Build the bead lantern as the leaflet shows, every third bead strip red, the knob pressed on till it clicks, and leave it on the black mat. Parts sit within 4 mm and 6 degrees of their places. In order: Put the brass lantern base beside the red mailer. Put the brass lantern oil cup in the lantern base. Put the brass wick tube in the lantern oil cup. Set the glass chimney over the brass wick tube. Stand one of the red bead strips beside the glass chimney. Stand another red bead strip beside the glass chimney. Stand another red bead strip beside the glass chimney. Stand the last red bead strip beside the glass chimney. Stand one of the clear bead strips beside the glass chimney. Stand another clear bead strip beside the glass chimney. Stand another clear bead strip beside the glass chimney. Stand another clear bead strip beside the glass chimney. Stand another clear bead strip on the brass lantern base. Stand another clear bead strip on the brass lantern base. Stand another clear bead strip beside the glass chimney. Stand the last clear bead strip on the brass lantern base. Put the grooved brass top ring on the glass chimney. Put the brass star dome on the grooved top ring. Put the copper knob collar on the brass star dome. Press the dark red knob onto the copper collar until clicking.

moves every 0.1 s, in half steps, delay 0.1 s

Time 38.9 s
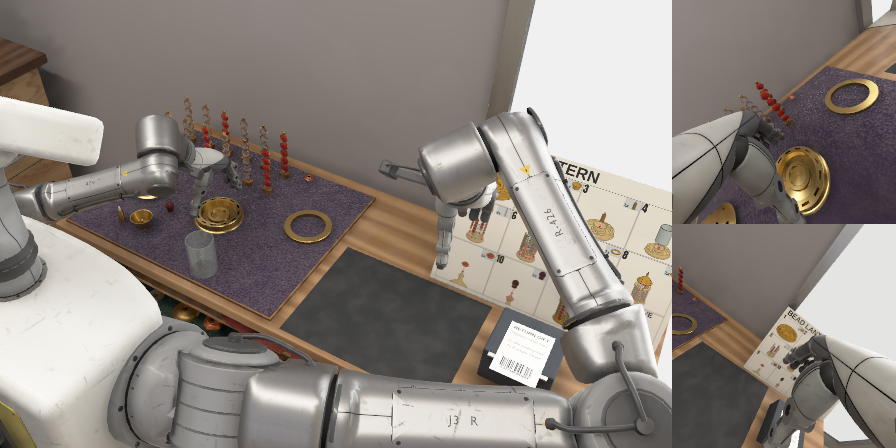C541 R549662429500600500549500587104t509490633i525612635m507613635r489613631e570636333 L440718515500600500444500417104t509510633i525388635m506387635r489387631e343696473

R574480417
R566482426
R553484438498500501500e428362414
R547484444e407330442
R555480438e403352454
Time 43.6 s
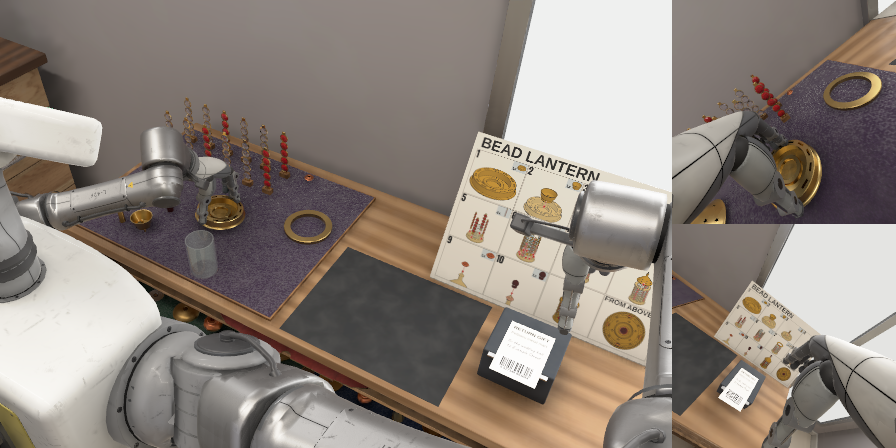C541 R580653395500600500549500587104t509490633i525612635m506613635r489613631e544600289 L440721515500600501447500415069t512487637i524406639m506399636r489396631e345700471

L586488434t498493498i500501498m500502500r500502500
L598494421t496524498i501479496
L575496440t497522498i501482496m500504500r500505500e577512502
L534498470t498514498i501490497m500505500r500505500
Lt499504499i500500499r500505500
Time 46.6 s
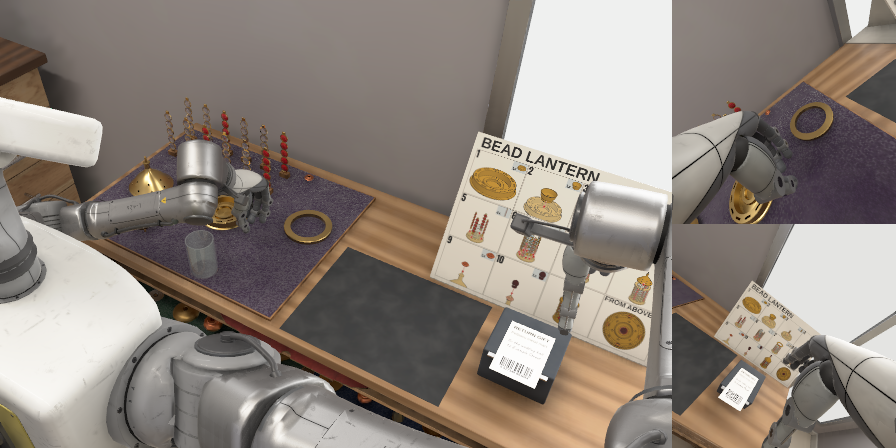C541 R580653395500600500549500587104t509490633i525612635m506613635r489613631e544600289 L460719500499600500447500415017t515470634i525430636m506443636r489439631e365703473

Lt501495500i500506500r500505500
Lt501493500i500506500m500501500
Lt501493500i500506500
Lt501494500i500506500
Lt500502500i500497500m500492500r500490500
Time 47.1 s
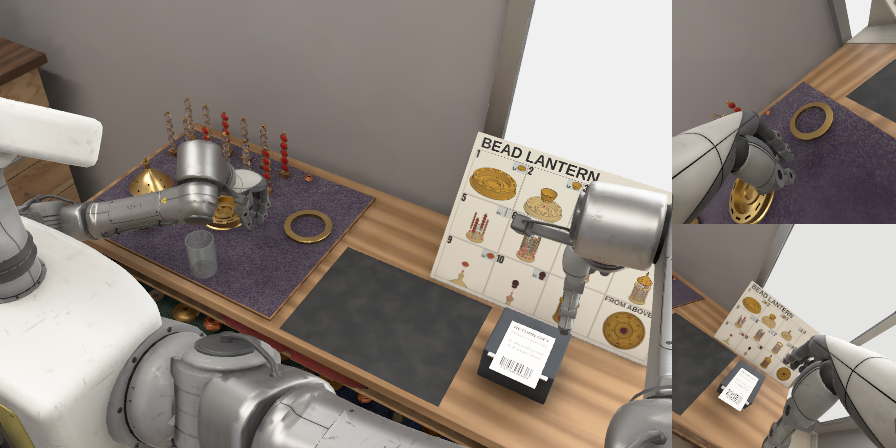C541 R580653395500600500549500587104t509490633i525612635m506613635r489613631e544600289 L460719500499600500447500415003t517461635i525439636m506445636r489445631e365703473

Lt499507499i500491500m500484501r500491499
Lt498511500i500488501m500488500r500488500
Lt498511499i500491499m500489499r500488500
Lt498511500i500490499m500491499r500491500
Lt498511500i500489500m500490500r500488500
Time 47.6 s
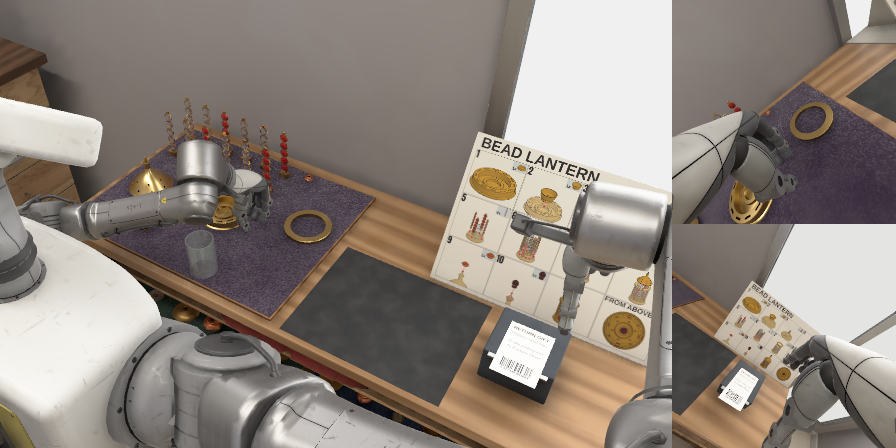C541 R580653395500600500549500587104t509490633i525612635m506613635r489613631e544600289 L460719500499600500447500415026t515471634i525428636m506429635r489429631e365703473

Lt498511500i500487500m500489500r500486500
Lt498511500i500488500m500488500r500486500
Lt498511500i500489500m500488500r500488500
Lt498511500i500489500m500487500r500488500
Lt498511500i500489500m500487500r500488500
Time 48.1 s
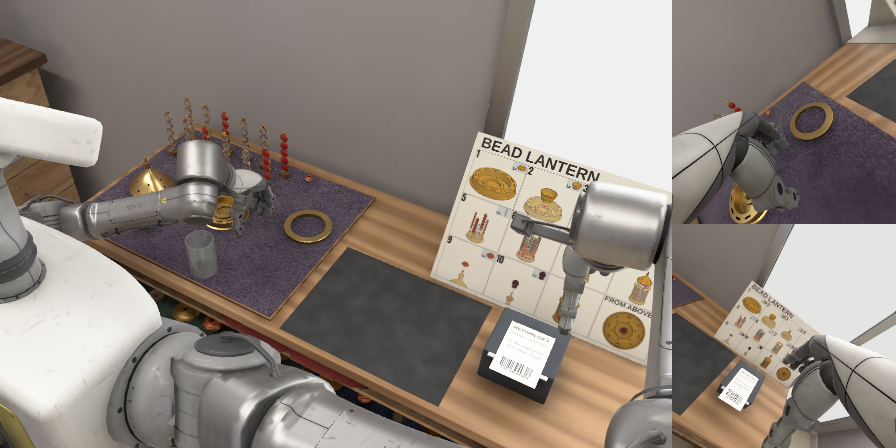C541 R580653395500600500549500587104t509490633i525612635m506613635r489613631e544600289 L460719500499600500447500415062t512488634i525409636m506411635r489410631e365703473

Lt498511500i500489500m500487500r500488500
L490498508t498511499i500489500m500488500r500490500
L477498520t498510499m500489500r500489500
L459498541t499508499i500495500m500491500r500490500
L442498559t499506499r500494500
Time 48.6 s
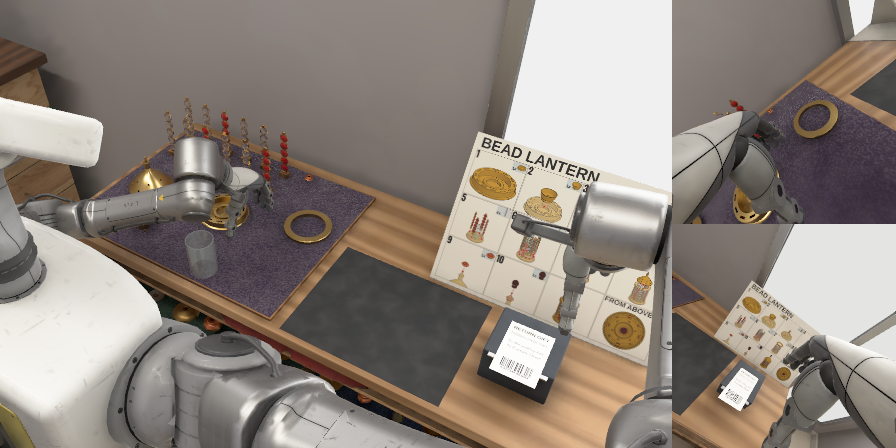C541 R580653395500600500549500587104t509490633i525612635m506613635r489613631e544600289 L457719502499600500447500415097t509505634i525393636m506391636r489391631e363703473

L437498563i500498500r500497500
L445498552499500498500i500497499
L460498538t500501500i500497499
L471496528
L479498520
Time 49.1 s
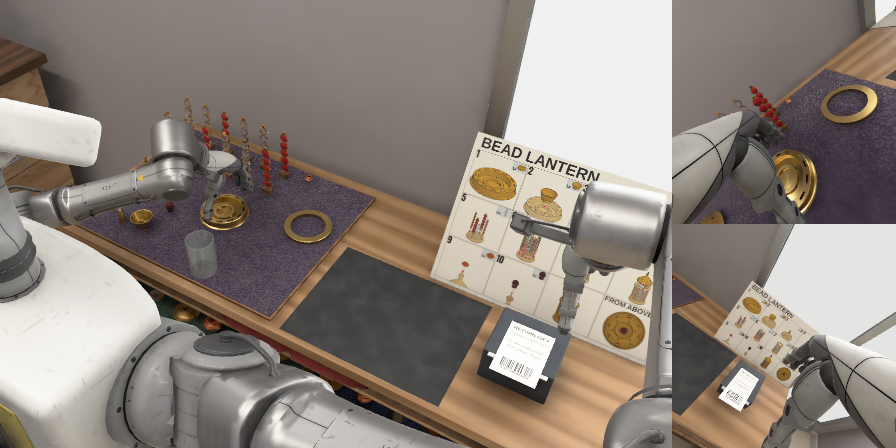C541 R580653395500600500549500587104t509490633i525612635m506613635r489613631e544600289 L445719515500600500447500415104t509510633i525388635m506388635r489387631e351699474

L484498514
L488498508
hold
hold
hold
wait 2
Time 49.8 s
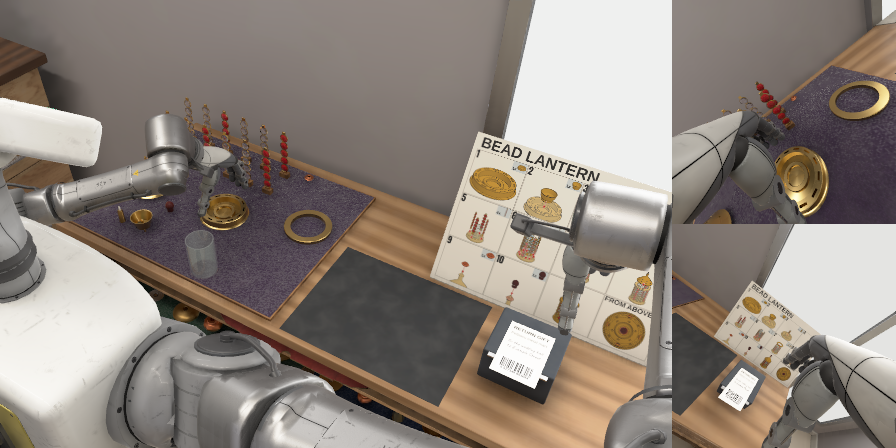C541 R580653395500600500549500587104t509490633i525612635m506613635r489613631e544600289 L442719518500600500447500415104t509510633i525388635m506388635r489387631e348698474

L499518498
L500534500500502500500
L499542498e494512489
L498534501
L497520499
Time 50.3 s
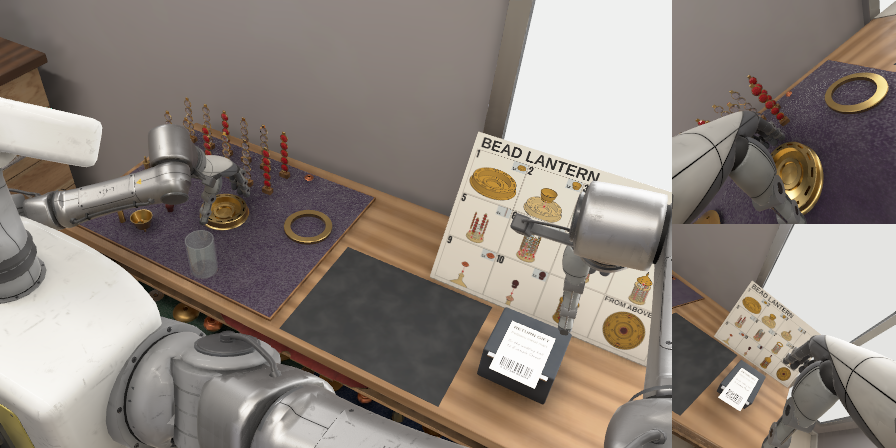C541 R580653395500600500549500587104t509490633i525612635m506613635r489613631e544600289 L443725518500600500446500416104t509510633i525388635m506388635r489387631e347700472

L497506499
hold
hold
Lt501494501i500506501m500503500r500504500
Lt501493501i500507501m500505500r500505500
Lt501494501i500506501r500505500
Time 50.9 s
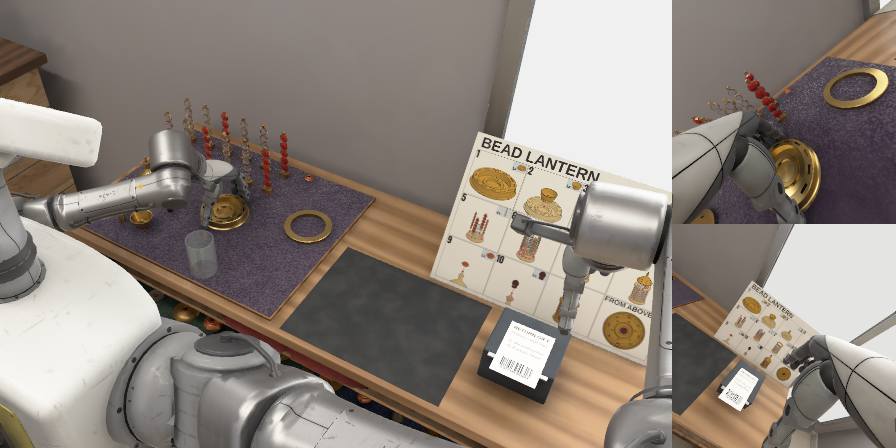C541 R580653395500600500549500587104t509490633i525612635m506613635r489613631e544600289 L443727518500600500446500416100t509507634i525392635m506389635r489389631e347701471

Lt500501500i500502500m500505500r500505500
Lt500495501m500501500r500506500
Lt500484502i499507501m500503500
Lt501473502i499513502m500506501
Lt501471501i499515502m500508500r500504500
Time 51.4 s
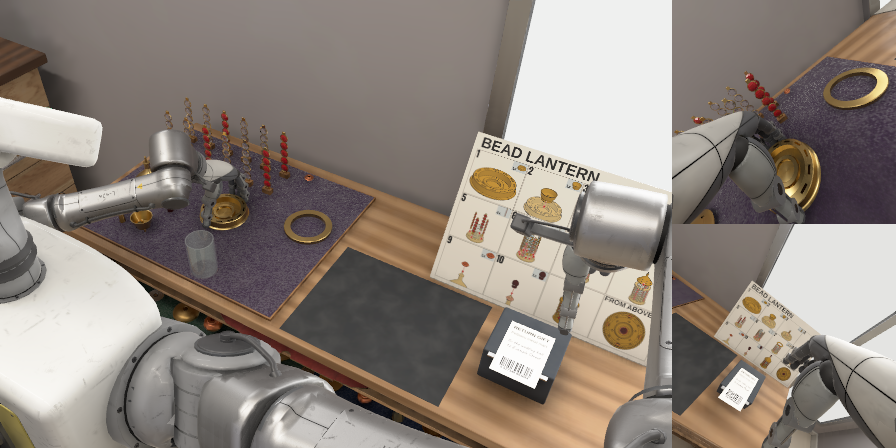C541 R580653395500600500549500587104t509490633i525612635m506613635r489613631e544600289 L442727518500600500446500416095t510504634i525395636m506392635r489396631e347701471

Lt501472501r500505501
Lt500473501m500509500
Lt500473501
Lt500473501
Lt500473501r500504500
Lt500473501
Lt500473501
Lt500473501r501504500
Lt500473501
L498494501t500473501
L498488501t500473501
L497482499t500473501r500505501
L499480498t500473501
Lt499473501
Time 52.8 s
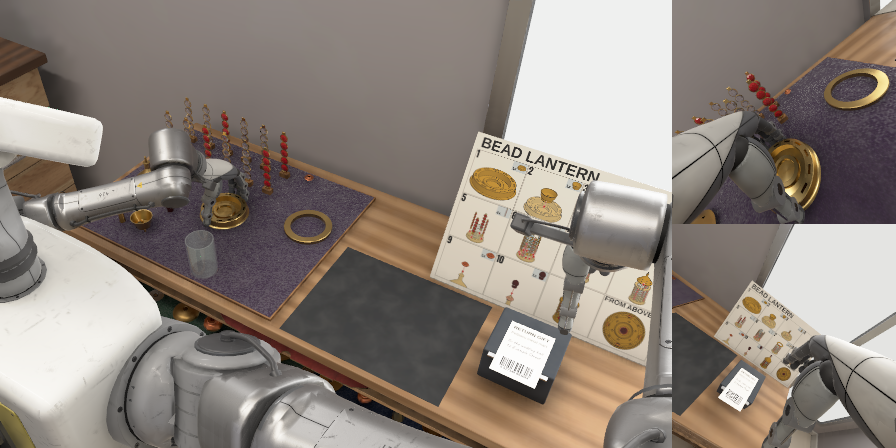C541 R580653395500600500549500587104t509490633i525612635m506613635r489613631e544600289 L442726518500600500446500416093t510503634i525395636m506392635r489396631e347700472

L497488499t499473501r501504500
Lt499473501
Lt499473501
Lt499473501
Lt499473501
L497488499t499473501
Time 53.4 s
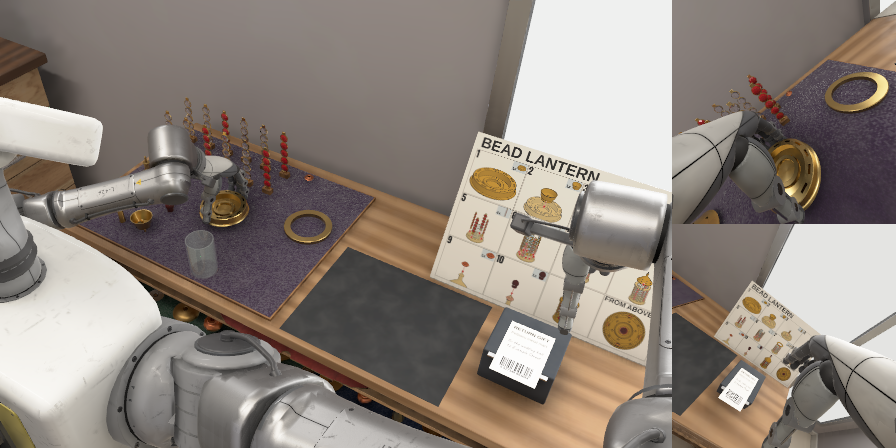C541 R580653395500600500549500587104t509490633i525612635m506613635r489613631e544600289 L443724518500600500446500416093t510503634i525395636m507392635r489396631e347700472

L497480499t499473501
L501466497t499473501
L508458491t499473501
L537464465t499473501
L568480438t499473501
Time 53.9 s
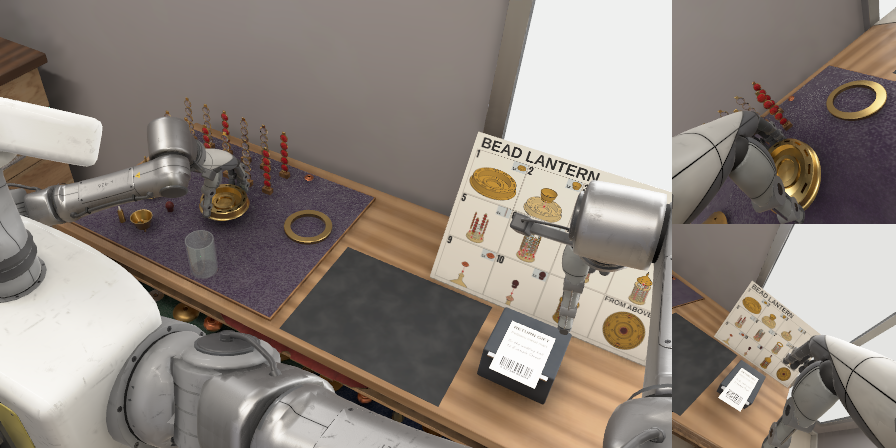C541 R580653395500600500549500587104t509490633i525612635m506613635r489613631e544600289 L444719517500600500446500416093t510503634i525395636m506392635r489396631e348698474

L591492417t499473501
L598496413t499473501
L598498413t499473501e601518492
L598498413t499473501e602514490
L596496414t499473501e603510485
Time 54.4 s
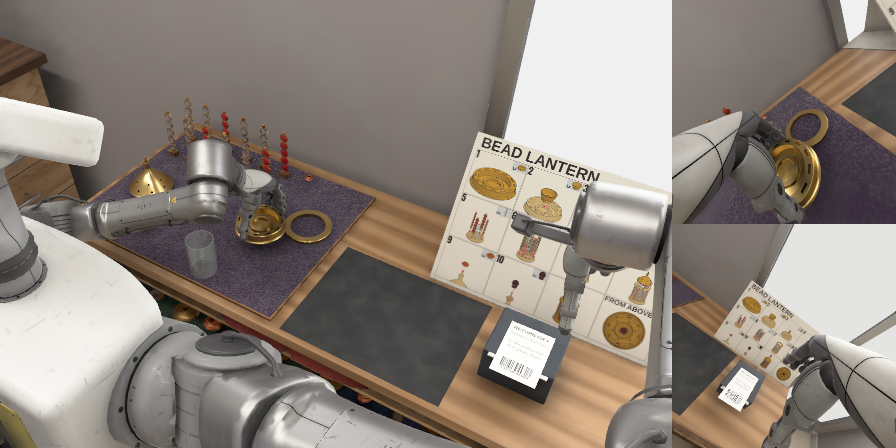C541 R580653395500600500549500587104t509490633i525612635m506613635r489613631e544600289 L467718497500600500446500416093t510503634i525395636m507392635r489396631e369703473

L596498414t498473501e604508478
L596500414t498473501e603506473
L596504414t498473501e601504467
L596508414t498473501e596492473
L594512414t498473501e589464494
